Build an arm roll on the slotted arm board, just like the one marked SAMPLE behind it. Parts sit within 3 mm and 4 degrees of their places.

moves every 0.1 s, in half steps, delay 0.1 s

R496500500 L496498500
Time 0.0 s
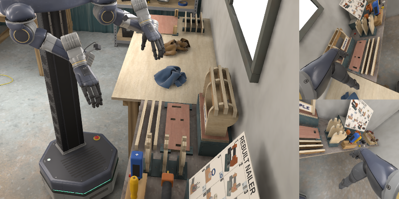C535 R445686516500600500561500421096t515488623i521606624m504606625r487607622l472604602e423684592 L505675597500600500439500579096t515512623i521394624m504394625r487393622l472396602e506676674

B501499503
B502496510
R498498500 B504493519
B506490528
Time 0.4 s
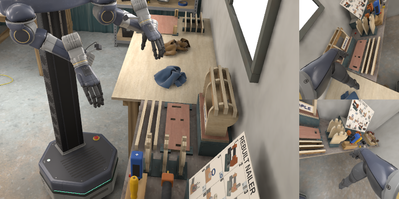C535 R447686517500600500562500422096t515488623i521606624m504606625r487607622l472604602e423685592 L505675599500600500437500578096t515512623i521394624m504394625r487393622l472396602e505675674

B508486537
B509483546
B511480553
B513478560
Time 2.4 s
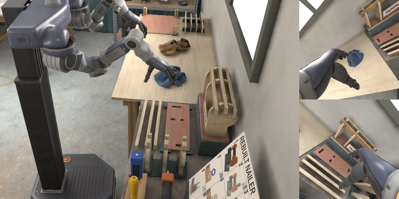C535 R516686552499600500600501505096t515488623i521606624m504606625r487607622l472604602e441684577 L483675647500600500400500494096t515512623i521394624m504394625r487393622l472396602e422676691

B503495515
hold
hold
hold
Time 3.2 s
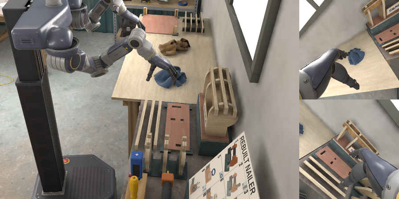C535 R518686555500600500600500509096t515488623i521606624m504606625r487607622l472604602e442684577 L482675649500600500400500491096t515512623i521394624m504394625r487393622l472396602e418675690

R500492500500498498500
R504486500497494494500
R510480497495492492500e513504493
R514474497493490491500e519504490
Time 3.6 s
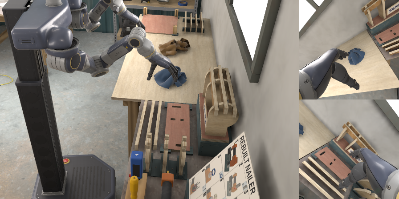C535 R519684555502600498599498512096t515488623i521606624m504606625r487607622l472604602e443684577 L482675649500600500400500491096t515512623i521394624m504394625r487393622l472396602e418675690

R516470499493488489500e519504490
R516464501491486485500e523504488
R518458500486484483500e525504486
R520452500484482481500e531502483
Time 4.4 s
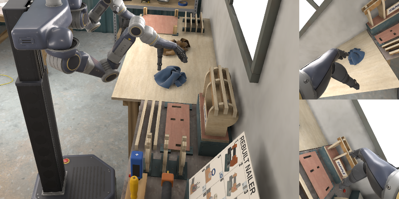C535 R529665555529593479590481540096t515488623i521606624m504606625r487607622l472604602e455685570 L482675649500600500400500491096t515512623i521394624m504394625r487393622l472396602e418675690

R516446504466474477500e541502464
R515450507464472477500e539504462
R513454509458472480500e542502458
R511458509454472480500e542502452
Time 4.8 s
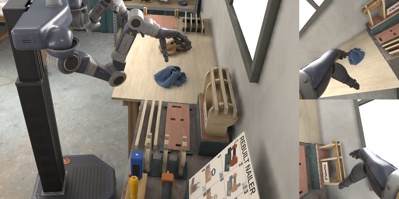C535 R534653556550579463576482563096t515488623i521606624m504606625r487607622l472604602e463686562 L482675649500600500400500491096t515512623i521394624m504394625r487393622l472396602e418675690

R509466509450472483500e539502448
R509476511446472485500e539500444
R509484511445472487500e539500440
R509490509447474489500e536498436
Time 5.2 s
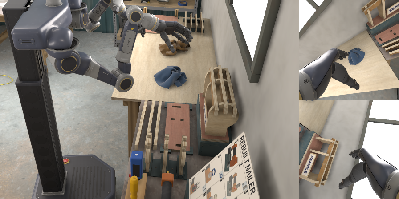C535 R538645559568553449559504581096t515488623i521606624m504606625r487607622l472604602e472686551 L482675649500600500400500491096t515512623i521394624m504394625r487393622l472396602e417676690

R511496507455478490500e536494430
R512498501467484491500e537488420
R511498491487490491500e538480410
R508494483513498493500e535474402
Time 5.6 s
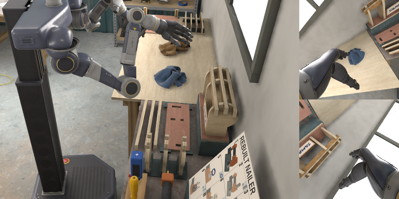C535 R541643560578531446548526584096t515488623i521606624m504606625r487607622l472604602e480685535 L482675649500600500400500491096t515512623i521394624m504394625r487393622l472396602e417675690

R502492480534504495500e529468401
R498494478546506500500e519466404
R492500477549508503500e511466407
R488506477549510507500e503466407
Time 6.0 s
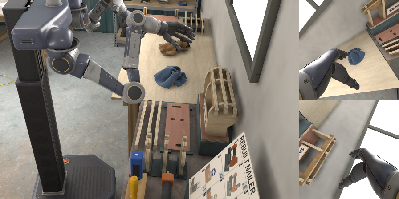C535 R542643556577542453551502586096t515488623i521606624m504606625r487607622l472604602e486678513 L482675649500600500400500491096t515512623i521394624m504394625r487393622l472396602e417676690

R487514473547510512500e495466408
R485522469544512516500e487466409
R483530463542514518500e480464412
R480538458538518523500e471466408
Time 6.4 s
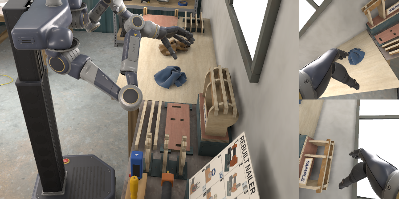C535 R538648551569563464560479578096t515488623i521606624m504606625r487607622l472604602e486670493 L482675649500600500400500491096t515512623i521394624m504394625r487393622l472396602e417676690

R475546452537522527500e466464417
R473550450533524527500e461464421
R471552448531526527500e455464426
R469552447529528527500e452464434
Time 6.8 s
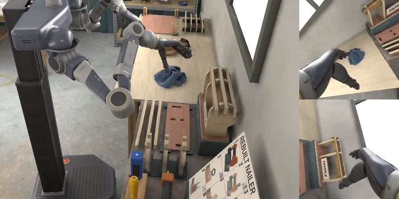C535 R533660541550583474576473559096t515488623i521606624m504606625r487607622l472604602e478662473 L482675649500600500400500491096t515512623i521394624m504394625r487393622l472396602e417676690

R467552447527530528500e450468440
R465548449525532528500e451470446
R465544451525532526500e452472456
R466540455520530524500e454474462
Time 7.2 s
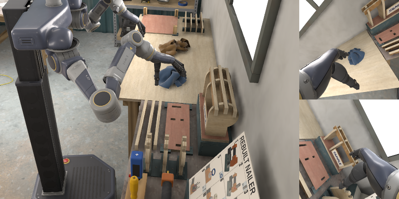C535 R524671530526595483592481534096t515488623i521606624m504606625r487607622l472604602e466655460 L482675649500600500400500491096t515512623i521394624m504394625r487393622l472396602e417676690

R466536461518528522500e459474470
R469532467516526519500e461478471
R471528471513524515500e468484481
R473522474511520513500e473488486
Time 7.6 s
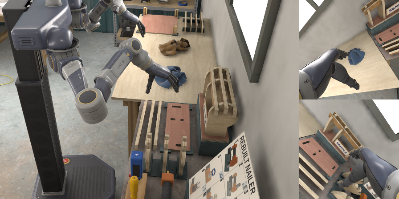C535 R517680522508599493599493512096t515488623i521606624m504606625r487607622l472604602e456650452 L482675648500600500400500491096t515512623i521394624m504394625r487393622l472396602e417676690

R478516480509516511500e477486488
R485512485507512507500e483490492
R489506491505508506500e492494497
R494502497
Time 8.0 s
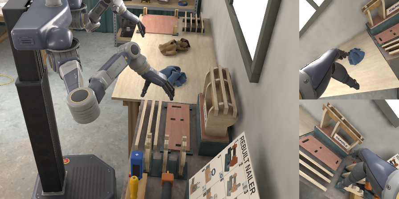C535 R512684518501600500600499500096t515488623i521606624m504606625r487607622l472604602e450647449 L482675648500600500400500491096t515512623i521394624m504394625r487393622l472396602e417676690

hold
R498500500
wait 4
R496498498
hold
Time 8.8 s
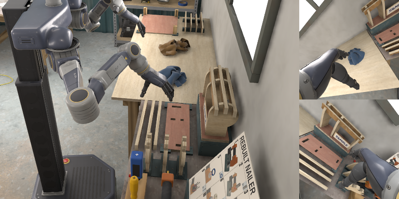C535 R512684518500600500600500499096t515488623i521606624m504606625r487607622l472604602e450647449 L482675648500600500400500491096t515512623i521394624m504394625r487393622l472396602e417676690

hold
hold
R497502484t500508501i500492501m500492500r500492500l500494503
R493506465500502500500t500512501i500488501m500488500r500488500l500491505
R489510445500506500500t500512501i500487501m500488500r500488500
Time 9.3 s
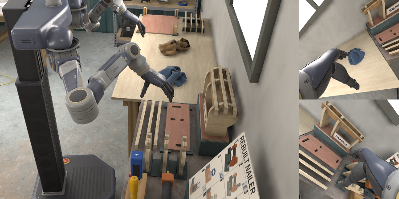C535 R512684517500600500600500499096t515490624i521603625m504604625r488605622l472603603e448648448 L482675649500600500400500491096t515512623i521394624m504394625r487393622l472396602e417676690

R486514431500506500500t500512500i500489500m500488500r500488500l501494503e426518477
R485518423500506500500t500512500i500489500m500488500r500488500l501491503e418518482
R487520423500508500500t500512500i500490500m500488500r500488500l501490502e423520489
R487524427500508498500t500512500i500489500m500488500r500488500l500488501e423526495
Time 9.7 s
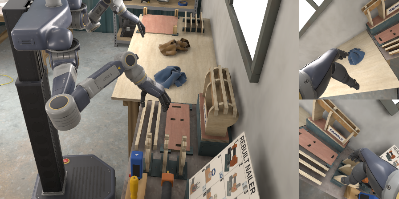C535 R509687502499600500600501495066t515506624i521586626m504588625r488588622l473592608e433652444 L482675648500600500400500491096t515512623i521394624m504394625r487393622l472396602e418676690

R487530429500506498500t500511500i500488500m500488500r500488500l499493499e428526501
R488538435500504500500t500509500i500489500m500489500r500490500l499495498
R489544443500504500500t500507500i500494500m500495500r500495500l499492499
R493540465t500503500i500497500m500497500r500497500l500495500
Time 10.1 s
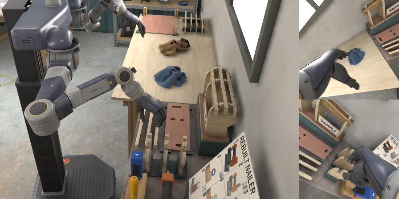C535 R506694487500600500600500490038t515520624i521572626m504573625r488573622l473579609e416658445 L482675648500600500400500491096t515512623i521394624m504394625r487393622l472396602e417676690

R497528486t500499500l500495500
R498514498t500504499i500496499m500497499
Rt500502500i500500499m500499500
Ri500501500
